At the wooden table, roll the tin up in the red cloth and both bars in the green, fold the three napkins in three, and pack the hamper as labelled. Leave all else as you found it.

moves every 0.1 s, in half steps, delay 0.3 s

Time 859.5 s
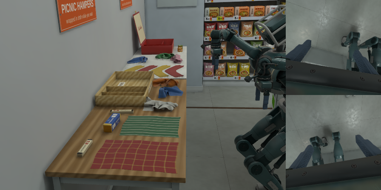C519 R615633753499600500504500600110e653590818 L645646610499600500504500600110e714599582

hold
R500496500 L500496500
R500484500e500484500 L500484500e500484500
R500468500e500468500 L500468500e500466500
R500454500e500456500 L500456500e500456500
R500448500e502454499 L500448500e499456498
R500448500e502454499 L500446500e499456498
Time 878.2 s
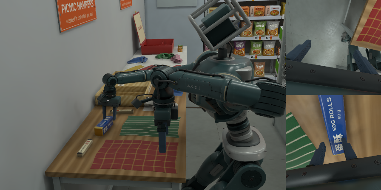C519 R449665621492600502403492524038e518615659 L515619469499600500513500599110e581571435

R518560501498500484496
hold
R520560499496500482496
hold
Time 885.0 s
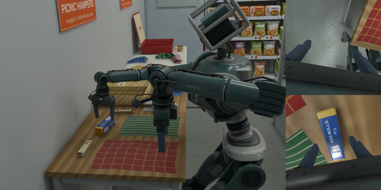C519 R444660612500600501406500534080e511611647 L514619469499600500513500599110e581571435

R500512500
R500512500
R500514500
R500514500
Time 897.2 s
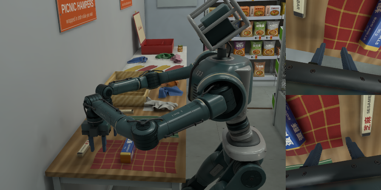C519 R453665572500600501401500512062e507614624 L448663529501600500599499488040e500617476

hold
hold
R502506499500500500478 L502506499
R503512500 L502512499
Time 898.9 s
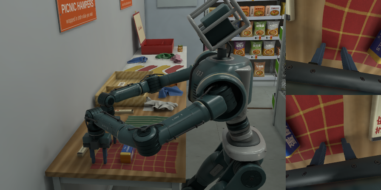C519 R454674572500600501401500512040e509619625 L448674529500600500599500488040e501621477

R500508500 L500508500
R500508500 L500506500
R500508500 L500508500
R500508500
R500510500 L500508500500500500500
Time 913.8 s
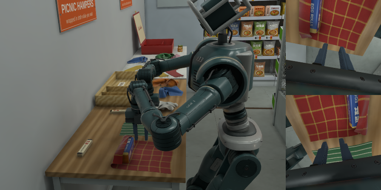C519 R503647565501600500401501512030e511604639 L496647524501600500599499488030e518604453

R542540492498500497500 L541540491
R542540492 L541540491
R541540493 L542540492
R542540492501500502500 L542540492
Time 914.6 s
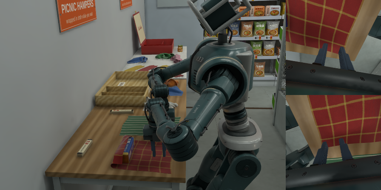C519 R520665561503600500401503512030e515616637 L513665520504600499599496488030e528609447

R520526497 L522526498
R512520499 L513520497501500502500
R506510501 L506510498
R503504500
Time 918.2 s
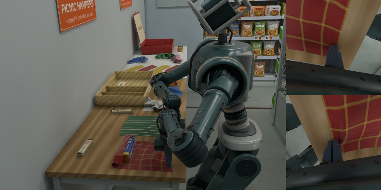C519 R528675560499600500401499512001e517621635 L520674518501600499599499488000e532612445

hold
L500500500500500500532
hold
hold
hold
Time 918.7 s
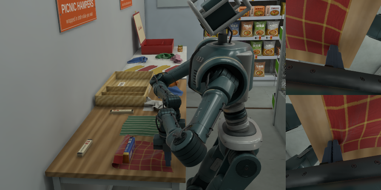C519 R528675560499600500401499512001e517621635 L520673519501600499599499488001e532612445

hold
hold
hold
hold
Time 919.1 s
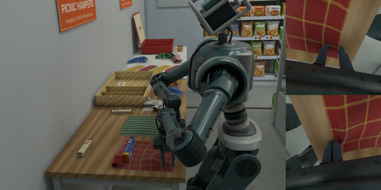C519 R528675560499600500401499512001e517621635 L520673519501600499599499488032e532612445

hold
L500504500
L500506500
L500506500
L500504500
L500506500
hold
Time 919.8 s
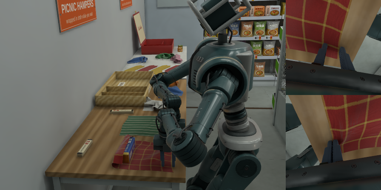C519 R528675560499600500401499512001e517621635 L520674518501600499599499488032e532612445

hold
hold
L501500502502500499468
hold
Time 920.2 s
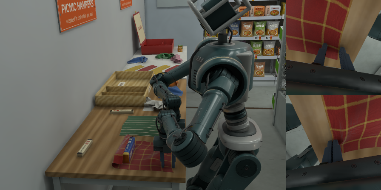C519 R528675560499600500401499512001e517621635 L520675518501600499599499488032e532612445

hold
hold
hold
hold
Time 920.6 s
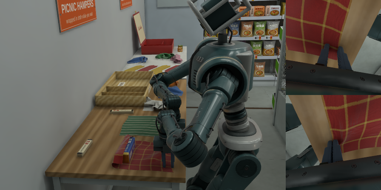C519 R528675560499600500401499512001e517621635 L520675519501600500599499488013e532612445

L500502500
L500506500
L500506500
L500508500
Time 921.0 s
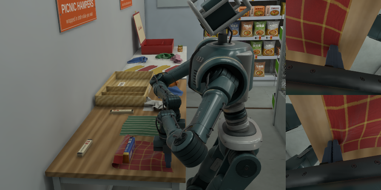C519 R528675560499600500401499512001e517621635 L520675519501600500599499488000e532612445

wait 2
L497500500
L496494501500500500500
L491492502
L490490503
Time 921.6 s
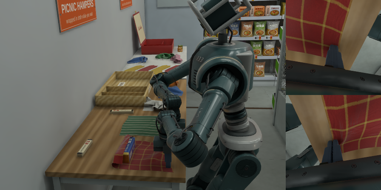C519 R528675560499600500401499512001e517621635 L520675519501600500599499488000e532612445

L491494502
L496498501
L500500500498500501500
L500500500
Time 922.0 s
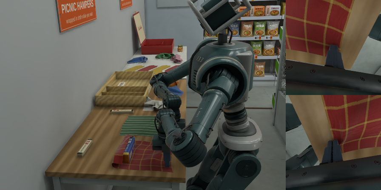C519 R528675560499600500401499512001e517621635 L518674519501600500599499488000e531612446

hold
L500500500500500500536
hold
hold
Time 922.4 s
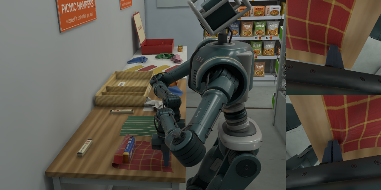C519 R528675560499600500401499512001e517621635 L518674519500600499599500488000e531612446

hold
hold
hold
hold
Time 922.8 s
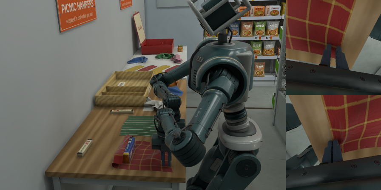C519 R528675560499600500401499512001e517621635 L518674519500600499599500488026e531612446

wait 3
L500502500
L500504500
L500506500
L500506500
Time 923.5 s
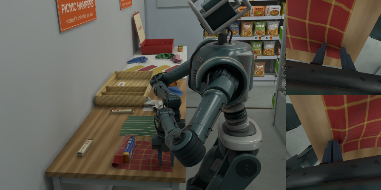C519 R528675560499600500401499512001e517621635 L518674519500600499599500488036e531612446

L500506500
L500506500
hold
L497502500
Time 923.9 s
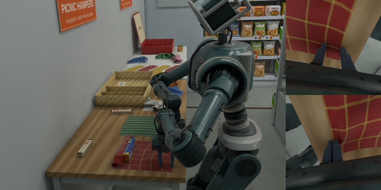C519 R528675560499600500401499512001e517621635 L518675519500600499599500488036e531613446

hold
hold
hold
L500502500500500500490
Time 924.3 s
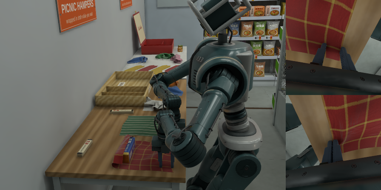C519 R528675560499600500401499512001e517621635 L518675519500600499599500488036e531613446

L500504500500500500490
L500504500500500500490
L500504500500500500490
L500506500500500500490
L500506500502500499492
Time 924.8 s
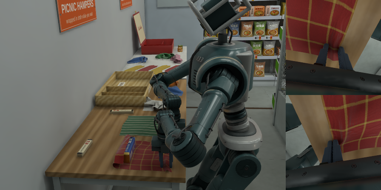C519 R528675560499600500401499512001e517621635 L518675519500600499599500488022e531613446

L502504499502500499494
hold
L502506499500500500495
hold
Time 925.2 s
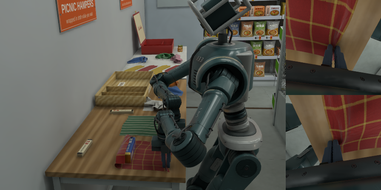C519 R528675560499600500401499512001e517621635 L518675519500600500599500488003e532612446

hold
L500504500499500498500
hold
L502506499
hold
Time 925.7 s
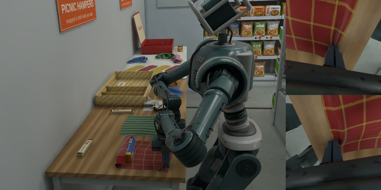C519 R528675560499600500401499512001e517621635 L518675519500600500599500488002e531613446

hold
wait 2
R500494503500500497500 L500496500
R497482502501500494500 L497484500499500496500
R494464502499502493500 L493470501501500494500
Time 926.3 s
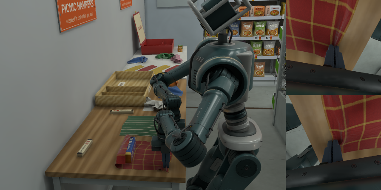C519 R528675560499600500401499512001e517621635 L518675519500600500599500488002e531613446

R493454501498502491500 L491462502499500493500
R491450502498500491500 L488458501498500494500
R487450503499498493500 L490458503499500493500
R484450502499500493500 L488460501499500493500
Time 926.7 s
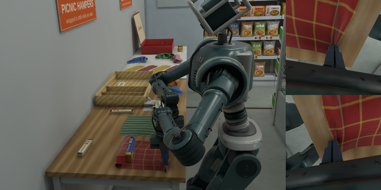C519 R528669561504600500401504513001e516619636 L517670519504600500599496488002e530611446

R483452501499500493500 L486460501498500494500
R478454502499500493500 L483462501498500494500
R477456503499500493500 L480462503499500493500
R472458504501500494500e487462506 L480464503
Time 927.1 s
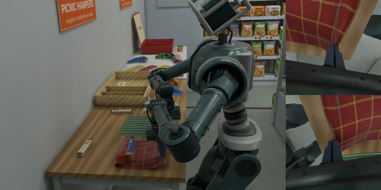C519 R524658561509600499401509513001e514614637 L514661519508600499599492488002e526608447

R472458504501500494500e482448506 L477464503499500496500
R468460505499500496500e487454506 L474466503499500496500
R465464504 L470468504499500496500
R462466504500500497500 L470470504499500496500
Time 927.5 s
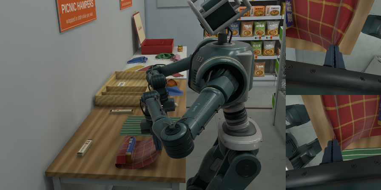C519 R519649562514599499402514512001e511606637 L510653520512599499599488488002e523606449

R461466505 L468472505
R460470504e491462502 L465474504499500498500
R457472506e492454506 L464476506e477480513
R454476506e494462505 L462478504e479472509
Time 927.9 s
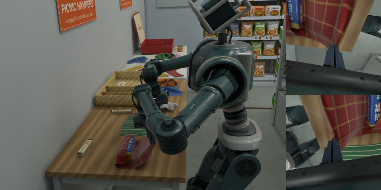C519 R510640563516599499402516512001e510601638 L503646521515599498598485488002e519604452

R454476506 L462480504e482476509
R454480506 L461484505
R451484506 L459486507e481484515
R449488507 L458488505e480474516
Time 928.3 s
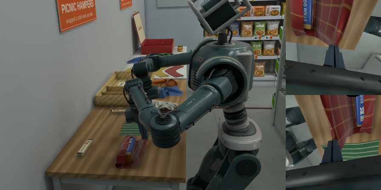C519 R502636564516599499402516512001e508593638 L496642522516599498598484488002e514600454

R449490507 L458488505
R449494507 L458492505
R448498505498500501500 L457496506
R447502507 L455500505
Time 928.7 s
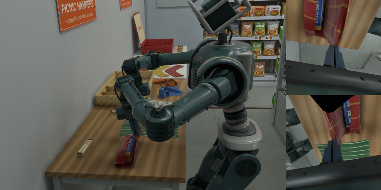C519 R492633565516599499402516512001e508590637 L487639523516599498598484488002e510596457

R448506508 L457502506
R449510507501502502500 L457506506
R449514507501502504500 L457508506
R451518506499500506500 L458514505500500503500
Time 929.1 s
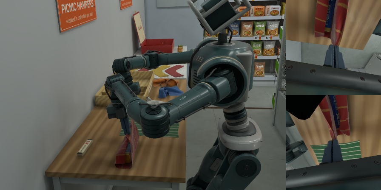C519 R480633567516599498402516512001e507590634 L477639525516599498598484488002e507596462

R454522506499500506500 L459518507499500506500
R457528506502500506500 L461522505499500506500
R457532506502500506500 L464526506502500506500
R460536504501500507500 L467530506502502506500
